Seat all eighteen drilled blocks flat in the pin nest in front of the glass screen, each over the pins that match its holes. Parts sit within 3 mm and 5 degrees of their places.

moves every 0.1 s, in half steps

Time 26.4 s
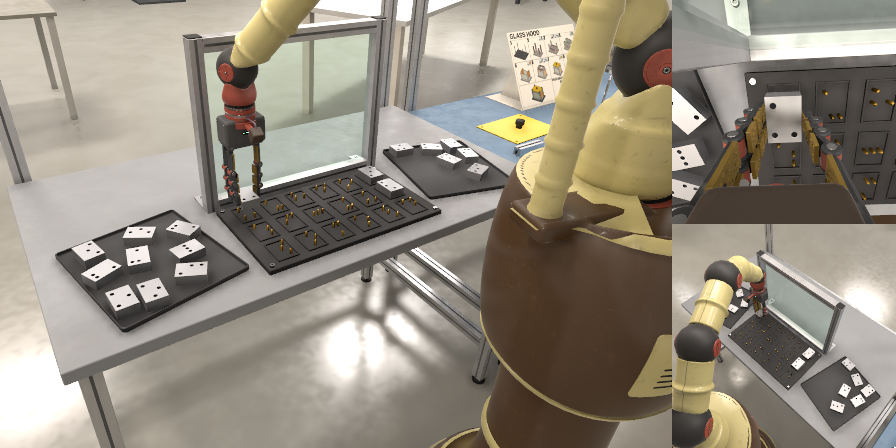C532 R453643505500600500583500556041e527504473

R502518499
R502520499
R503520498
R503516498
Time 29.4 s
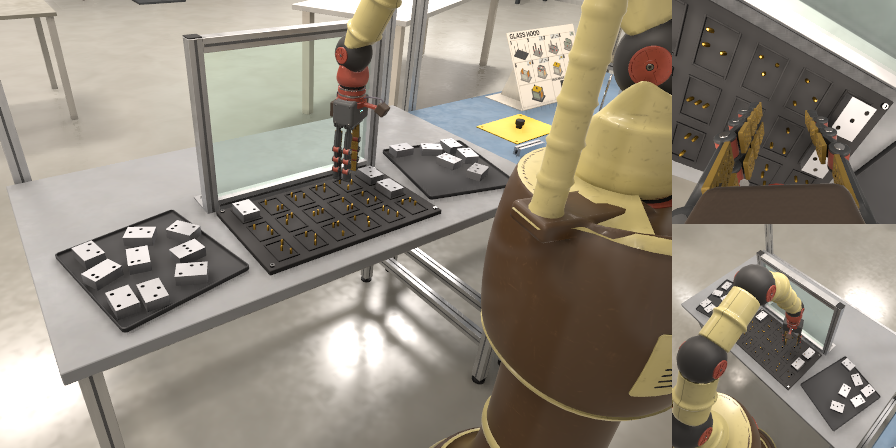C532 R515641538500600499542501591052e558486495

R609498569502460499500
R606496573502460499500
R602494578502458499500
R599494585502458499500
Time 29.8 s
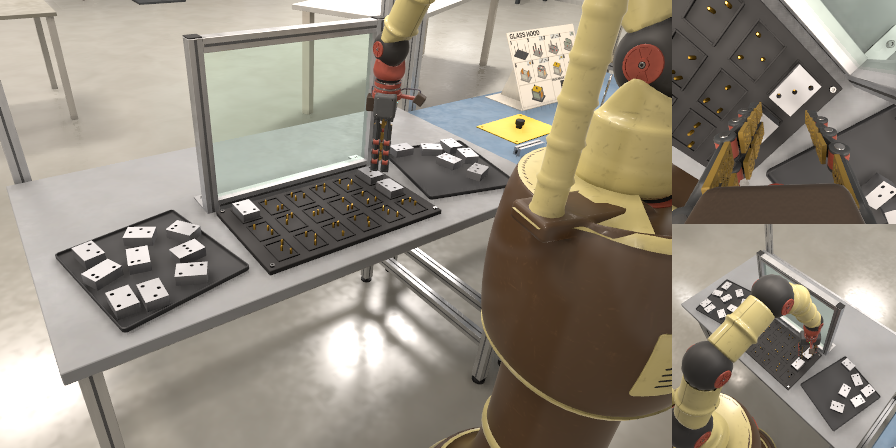C532 R536641553500600500514500599052e570485504

R595496589502458499500
R586496597502458499500
R576498604502458499500
R558496613502458499500
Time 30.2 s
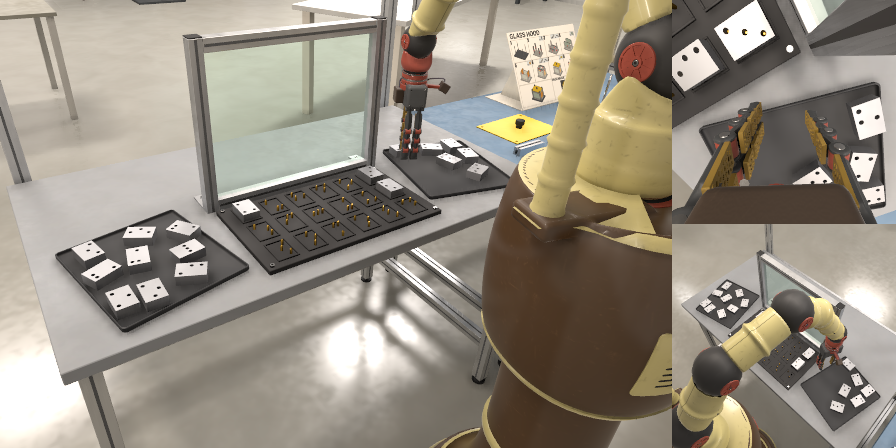C532 R554641572499600500484500599052e582489514

R538496620502458499500
R513500616502464499500
R490506602502472499500
R479512576502480499500
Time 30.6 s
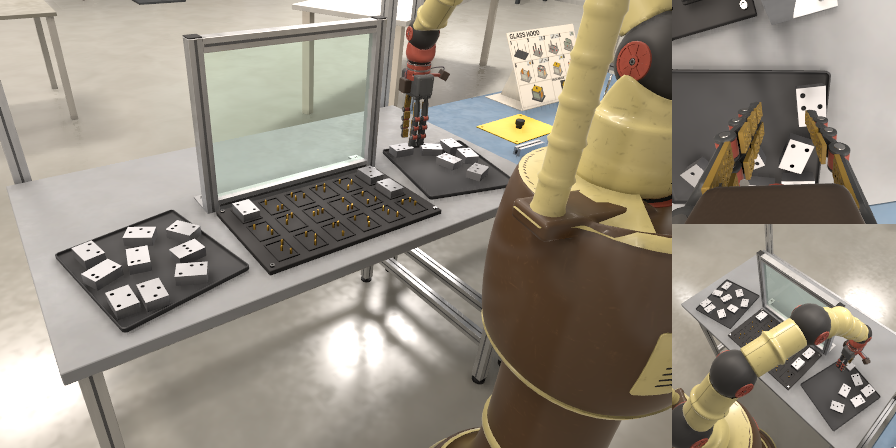C532 R558642595500600499459501591052e585500524

R480516548
R488514522
hold
hold
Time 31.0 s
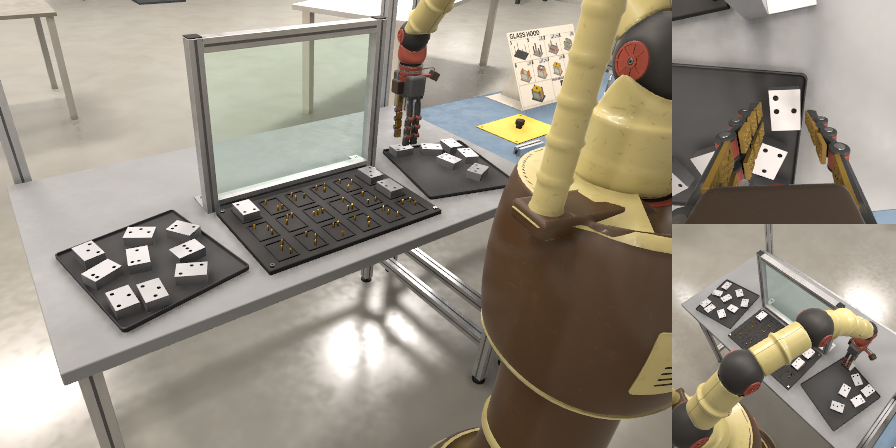C532 R555645602500600499455501589052e583507527

hold
hold
hold
R500498500
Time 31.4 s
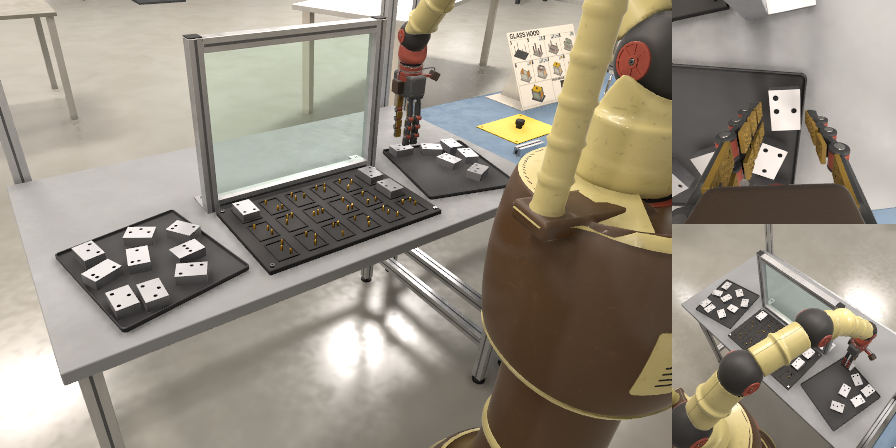C532 R555645602500600500455500590052e583507527

hold
hold
hold
R501508497
R501520497500498500500
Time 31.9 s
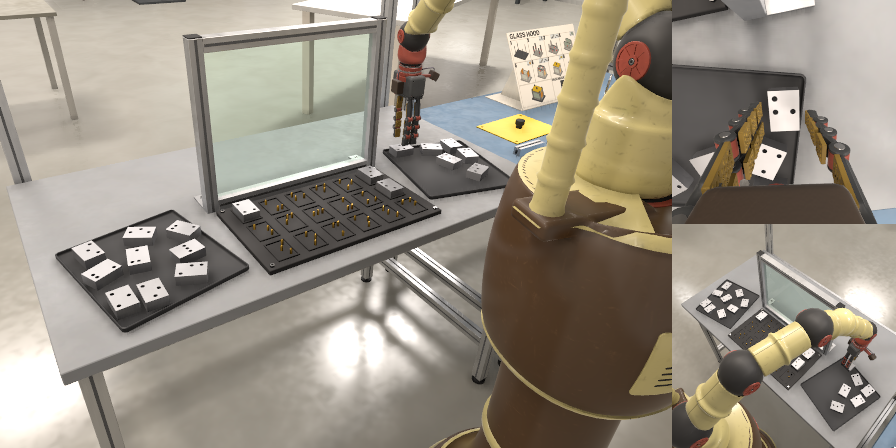C532 R554646602500600500455500590052e583508527

R501526497
R501522502501500502479
R502518499
R503514498
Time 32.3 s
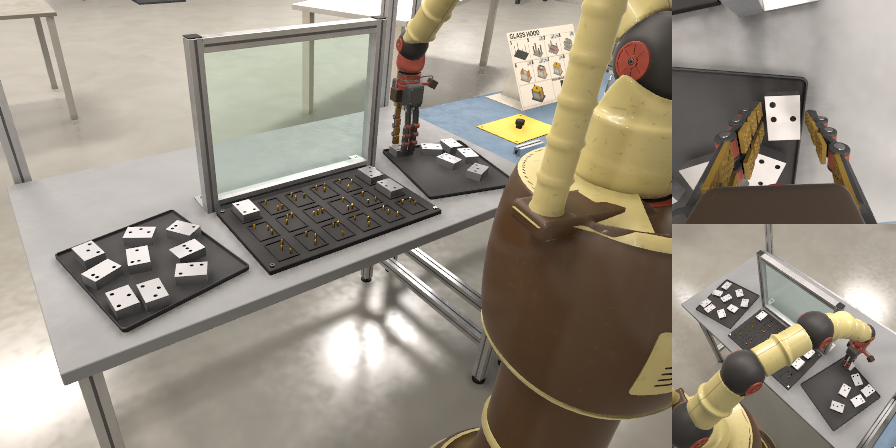C532 R554651602500600500455500589052e583512528

R503508498
R503504498
hold
Re491510512
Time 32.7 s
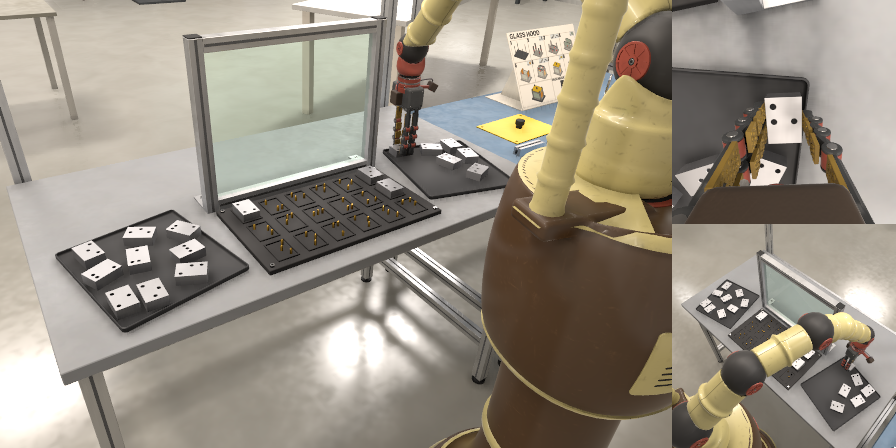C532 R554653602500600500455500589042e582513529

hold
hold
hold
hold
R502492499
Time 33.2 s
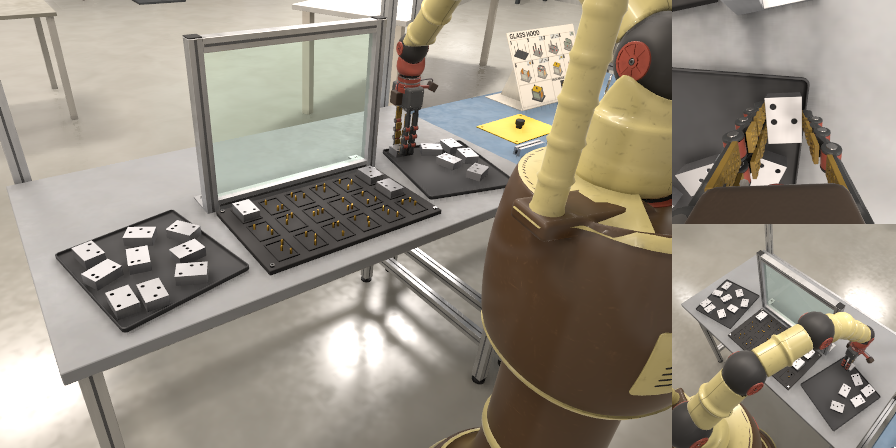C532 R554653602500600500455500589041e582512529

R502486499
R502474499
R502464499
R502458499
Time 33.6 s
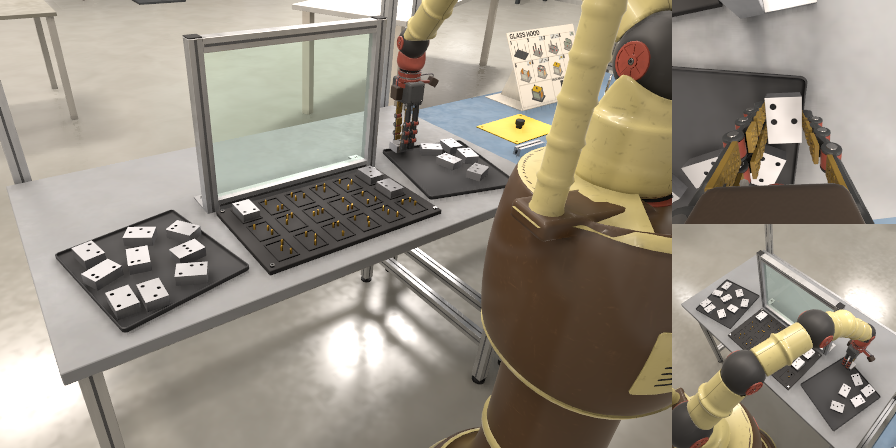C532 R554648602500600500455500589041e583509528

R503462498
R502472499
hold
hold
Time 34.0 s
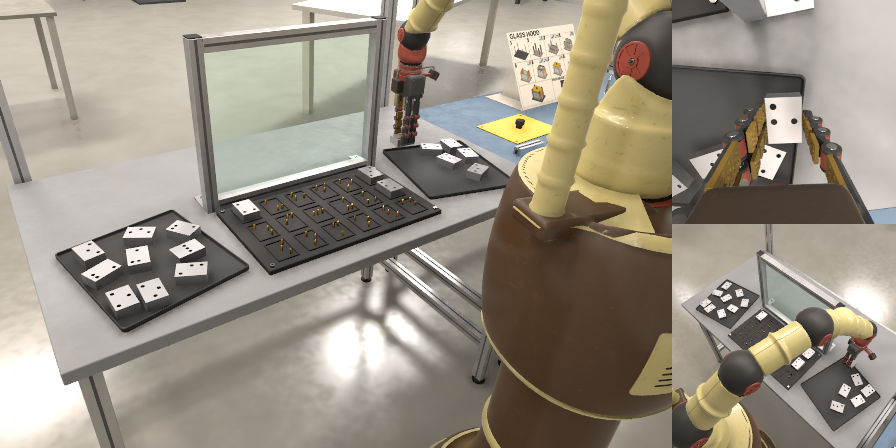C532 R554645602500600500455500589041e583506527

hold
hold
hold
R505494497
R505492497
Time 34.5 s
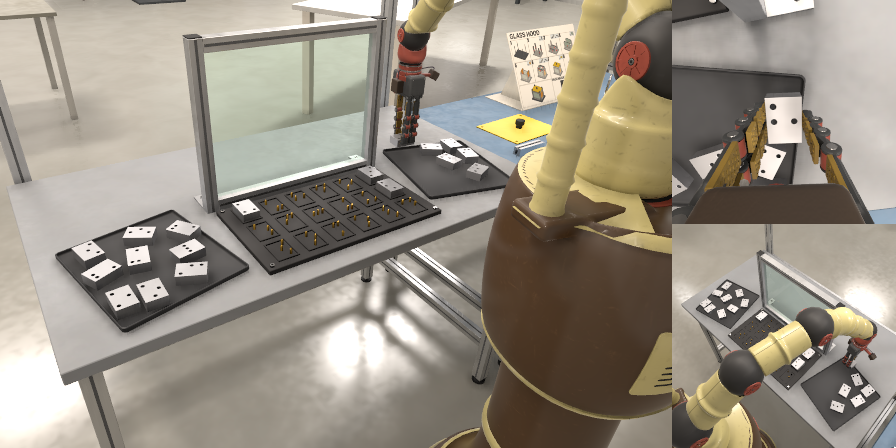C532 R554645602500600500455500589041e583506527

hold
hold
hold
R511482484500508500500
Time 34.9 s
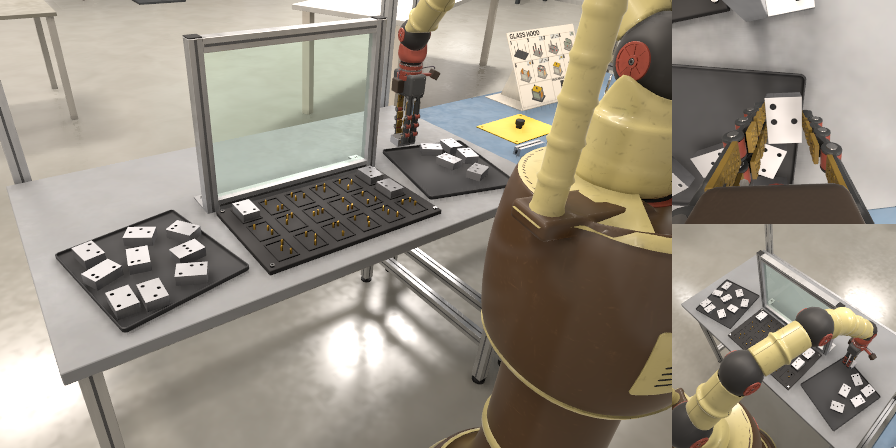C532 R554644602500600500455500589041e583506527

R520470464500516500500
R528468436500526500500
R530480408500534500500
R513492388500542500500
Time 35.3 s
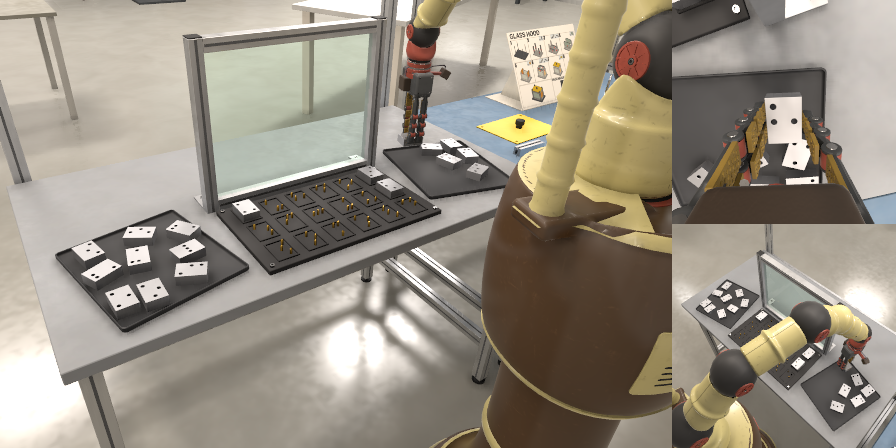C532 R559640591499600501471499596042e585495521

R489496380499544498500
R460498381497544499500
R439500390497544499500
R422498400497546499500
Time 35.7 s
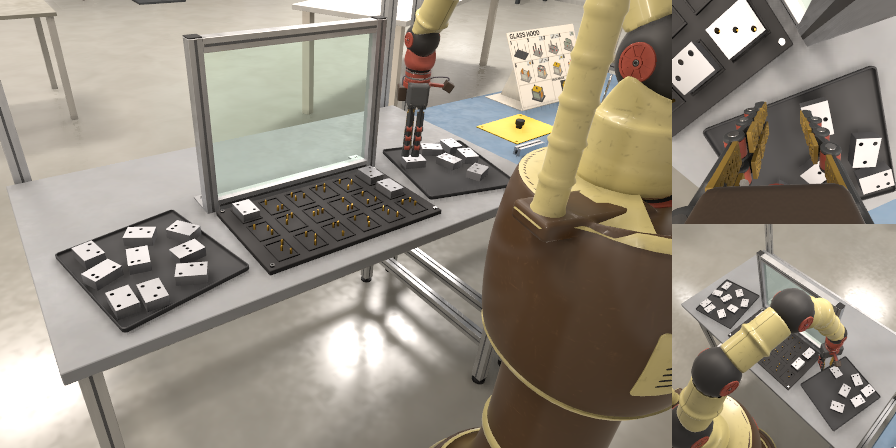C532 R552640567500600501502499600037e580485511

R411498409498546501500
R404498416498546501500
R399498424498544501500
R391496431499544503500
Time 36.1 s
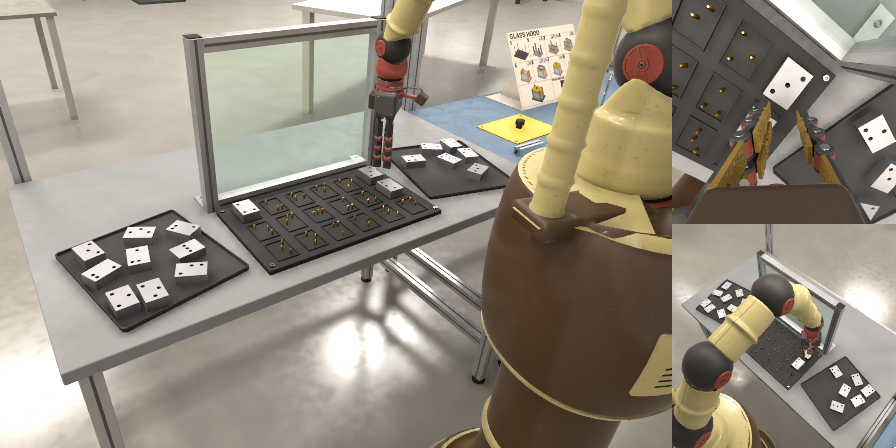C532 R533640550501600501534499594031e568484501

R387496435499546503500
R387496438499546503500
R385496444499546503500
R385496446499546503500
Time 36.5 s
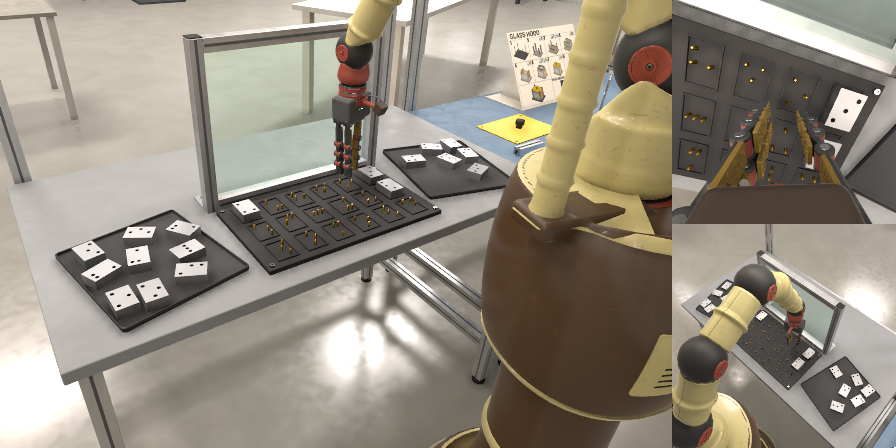C532 R510640537501600501562499578031e555486493

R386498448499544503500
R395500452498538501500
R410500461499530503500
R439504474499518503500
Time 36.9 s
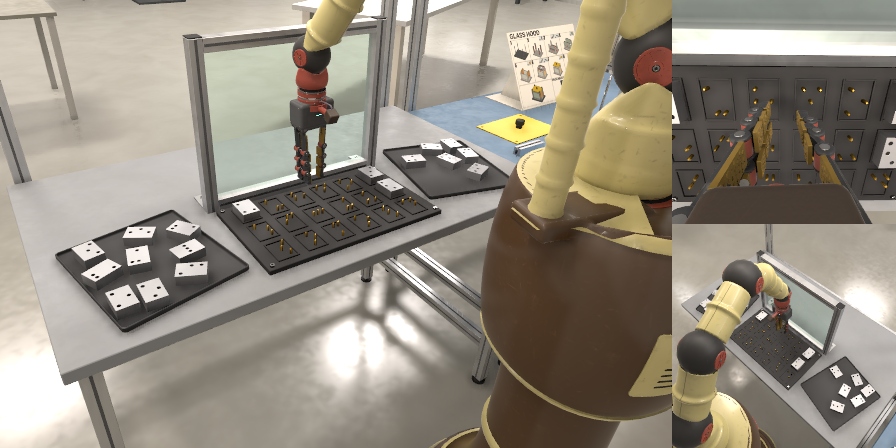C532 R488641527501600501581499558031e544491486

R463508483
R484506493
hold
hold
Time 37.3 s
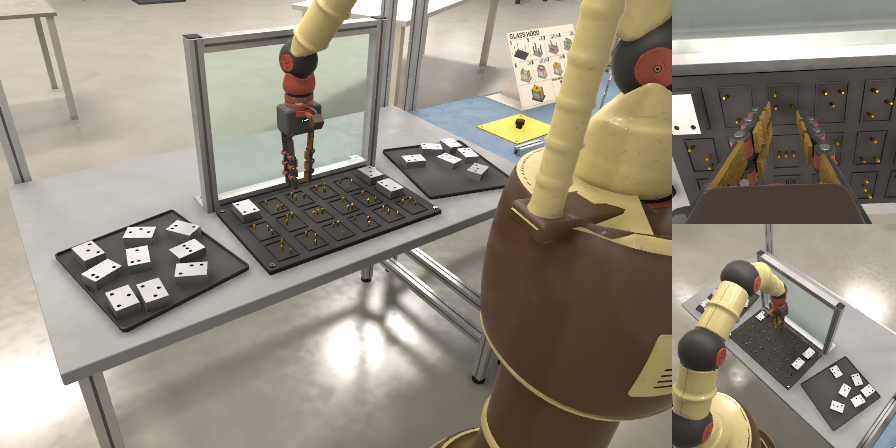C532 R483642525501600501583499556031e541494485

hold
R525492503500490500521
R551490511500480500500
R583490520498470501500
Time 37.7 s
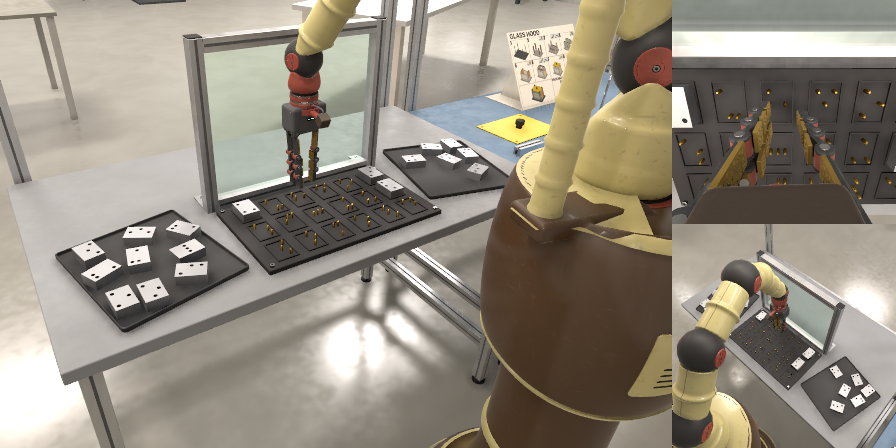C532 R487642526500600501579499561031e544492486

R605492529498462501500
R620496539500456500500
R624496548500452500500
R623498555501452497500
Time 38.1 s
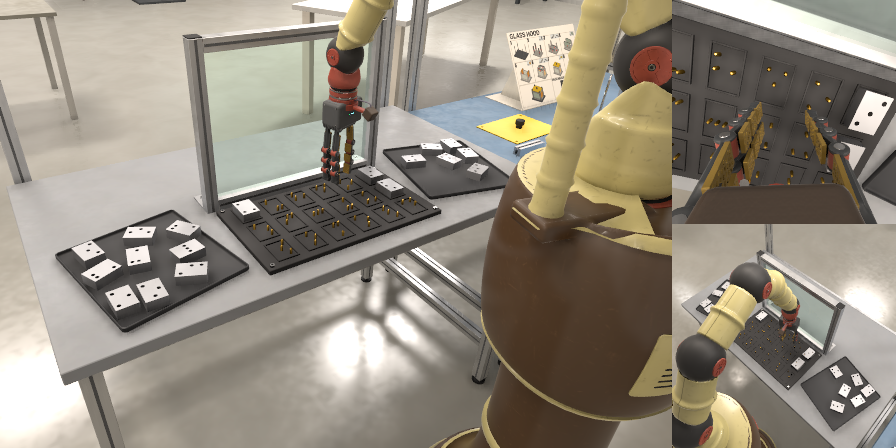C532 R510641534499600500558501582052e555486492

R618496566502452499500
R615498572501450497500
R610496580499450498500
R606496588501450497500
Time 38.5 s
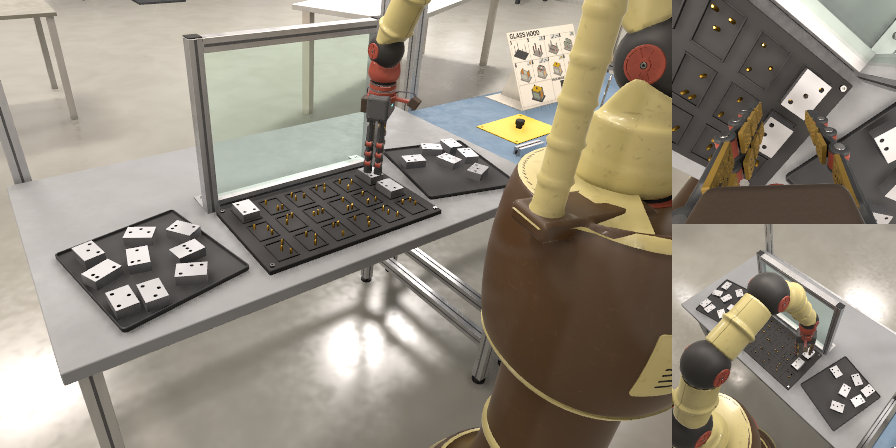C532 R533641549499600500526501597052e568485502

R601496595502452499500
R592496600502450499500
R585498603502452499500
R571504597502456499500
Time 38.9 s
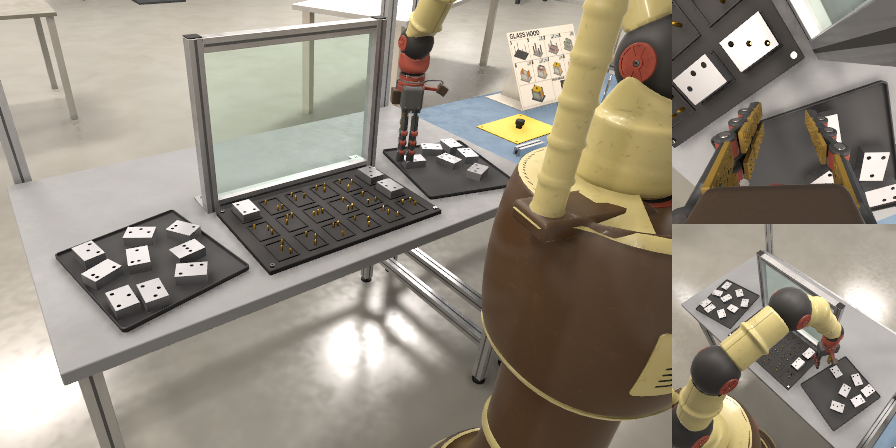C532 R552641569499600499492501600052e580488513

R557508585502464499500
R538516559502478499500
R522518536
R510512513
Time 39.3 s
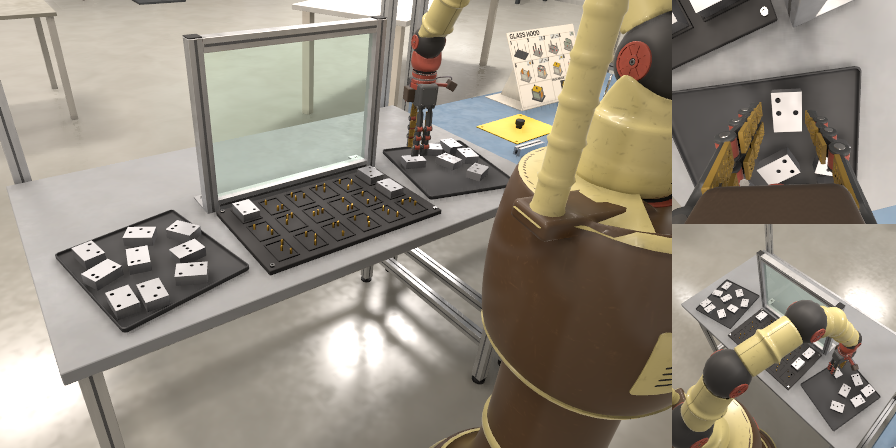C532 R561645583499600499475501597052e586495520

hold
R502496499502500499500
R502496499
hold
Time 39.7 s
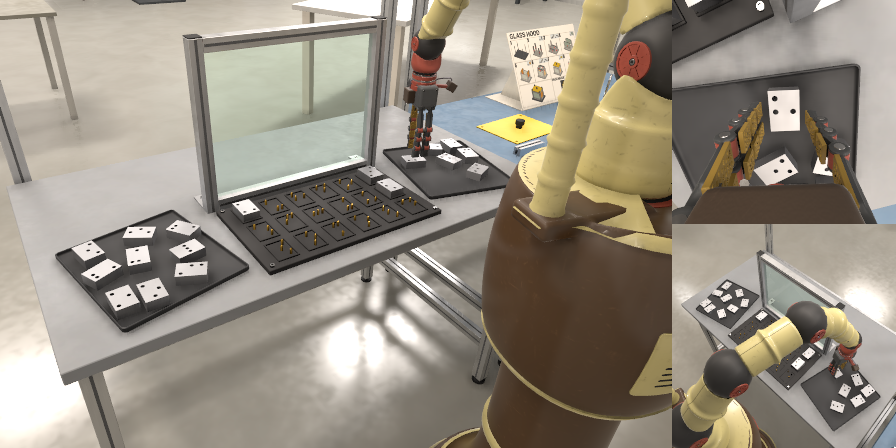C532 R561645583500600500475500597052e585495520

hold
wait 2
R500496500
hold
hold
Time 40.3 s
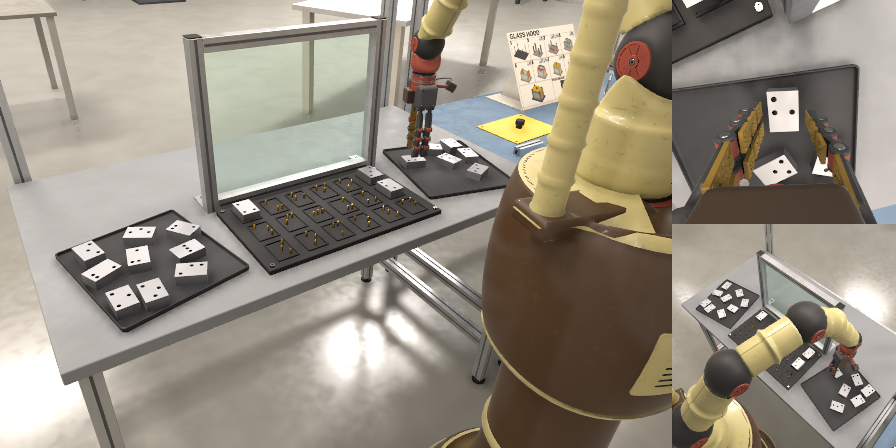C532 R561645583500600500475500597052e585495520

hold
R503508498500498500500
R503518498
R502526496
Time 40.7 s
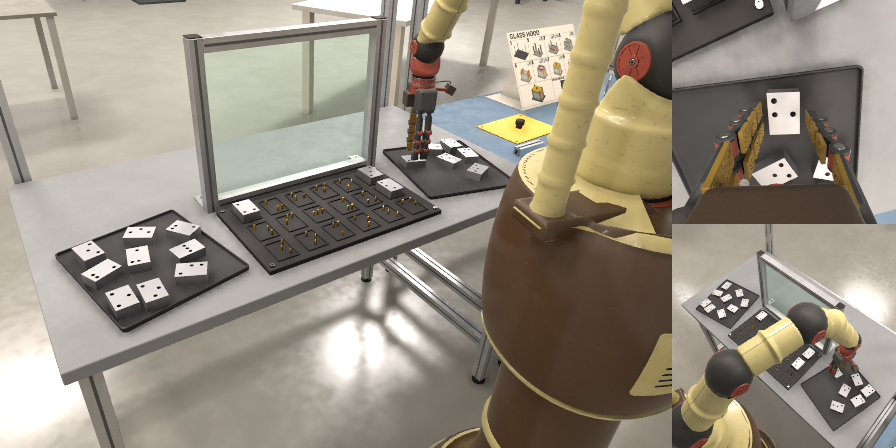C532 R561648583500600500474500597052e585497521

R502524499501500502479
R502520496
R503512498
R503506498
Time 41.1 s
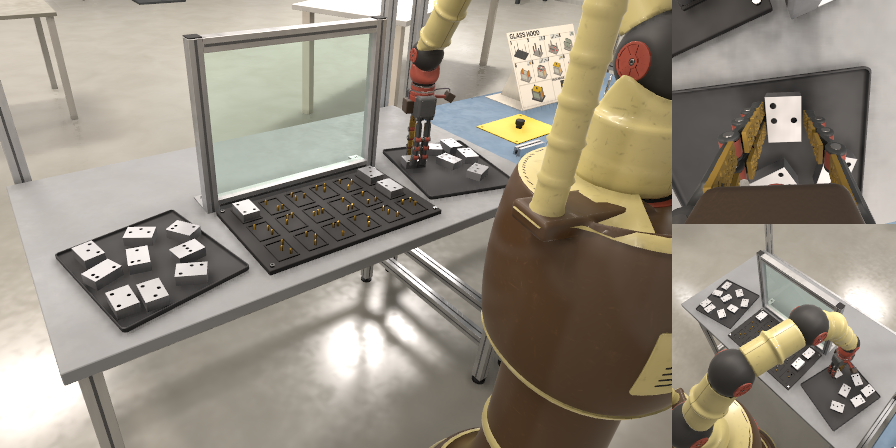C532 R561653583500600500474500597044e585500522

R502504499
hold
hold
hold
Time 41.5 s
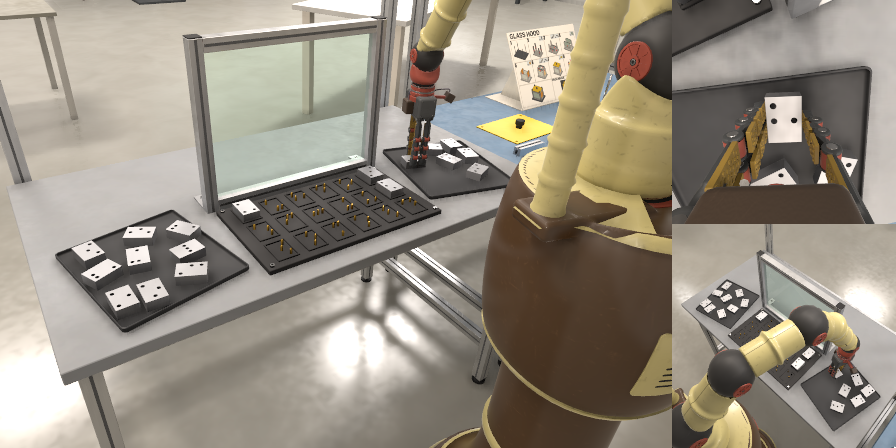C532 R561653583500600500474500597041e584501522

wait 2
R502500499
R502496499
R502490499
R503476498
R503464498
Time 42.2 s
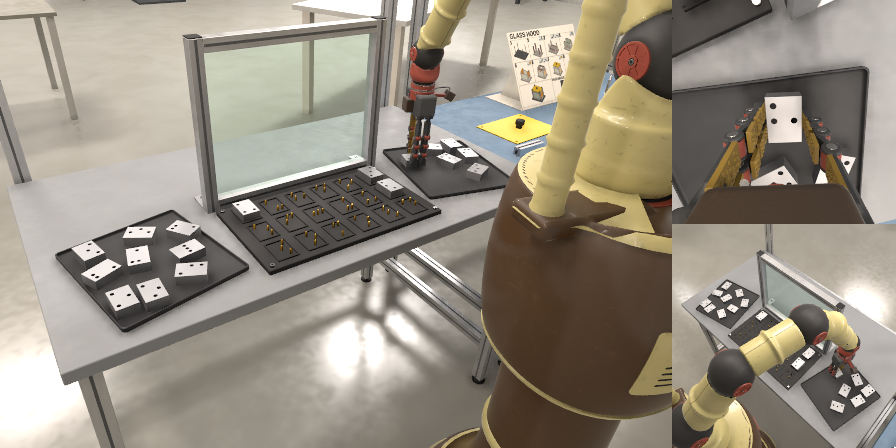C532 R561652583500600500474500597041e585500522

R503458498
R503460498
R502474499
hold
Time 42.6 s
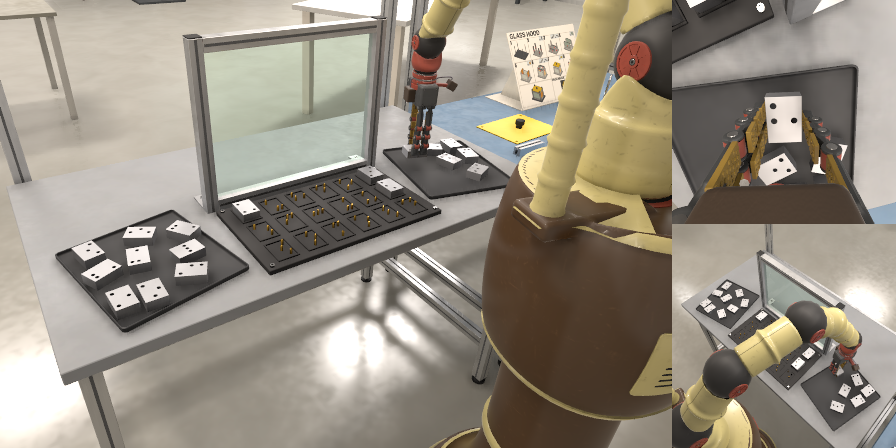C532 R561644583499600500474499597041e586495520

R502498499
hold
R501492497
R495480484500508500500
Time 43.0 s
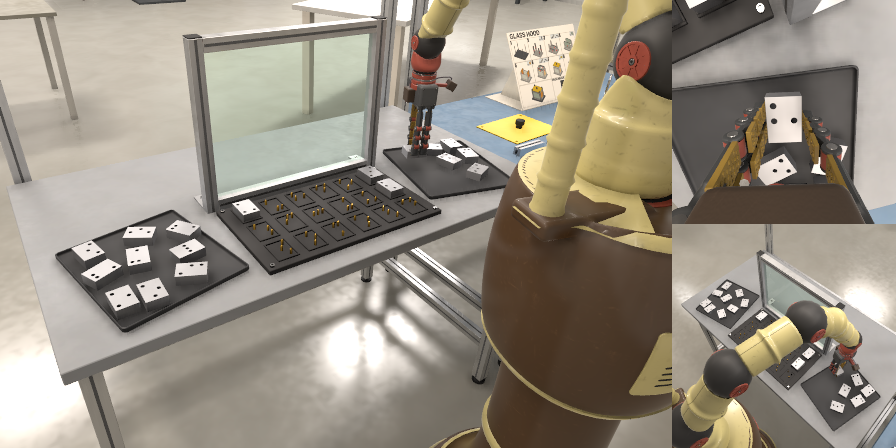C532 R560644583500600500474500597041e586495520

R487468471500516500500
R471468445500526500500
R454476425500534500500
R440488410500540500500
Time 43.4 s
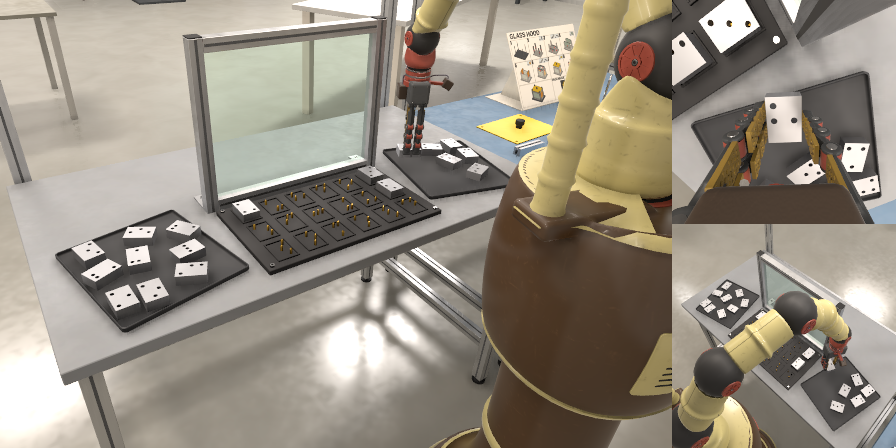C532 R553640571500600501494499600041e582488513

R431494406500542500500
R424498408498542501500
R421498410498542501500
R417496415498544501500
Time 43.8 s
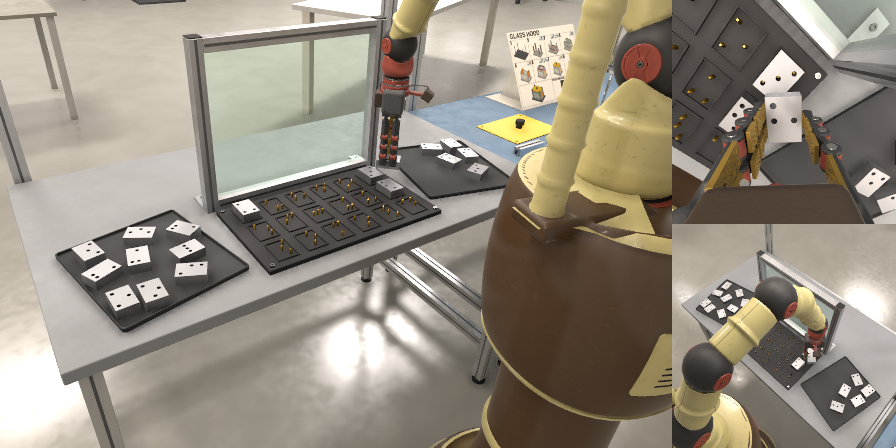C532 R537640553500600501524499597041e572484504

R411494421498544501500
R405496427498544501500
R402496433499544503500
R397496439499544503500
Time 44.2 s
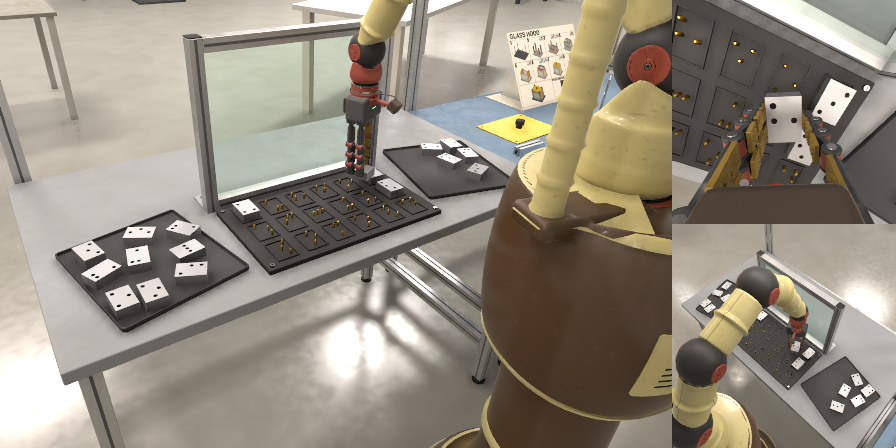C532 R517640538501600501553499585041e561484495

R394496446499544503500
R391496452499544503500
R390496459499542503500
R401498465499538503500
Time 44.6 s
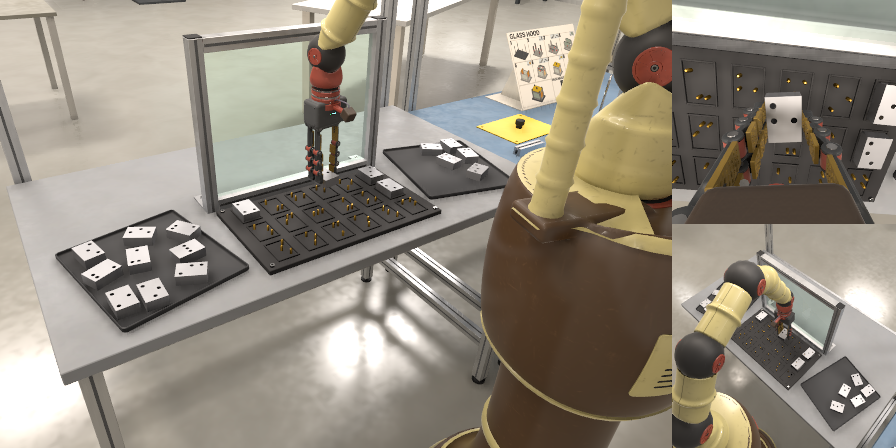C532 R495640528500600501576499565041e549488488

R414500475499530503500
R441504485501518502500
R464506491
R486504497
